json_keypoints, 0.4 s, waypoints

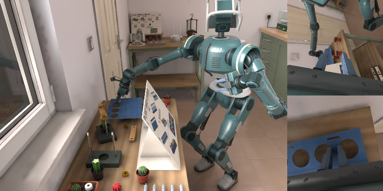R 660 -299 811, 39 -25 -89, -54 -84 0, 14. L 294 230 993, 0 -92 -40, 0 40 -92, 34. Base. Camera 1224 983 1475, -47 -78 -41, -84 54 -6
{"right": {"points": [613.0, -269.6, 917.7, 668.9, -284.8, 811.3, 650.5, -313.7, 811.2]}, "left": {"points": [293.4, 339.6, 1041.1, 293.9, 240.6, 968.0, 293.8, 218.9, 1017.7]}, "base": [0.0, 0.0, 0.000]}

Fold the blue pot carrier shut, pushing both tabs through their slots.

{"right": {"points": [589.3, -273.3, 982.5, 644.6, -279.1, 875.0, 632.4, -307.7, 874.8]}, "left": {"points": [293.2, 339.7, 1041.1, 293.7, 240.8, 968.0, 293.6, 219.0, 1017.7]}}
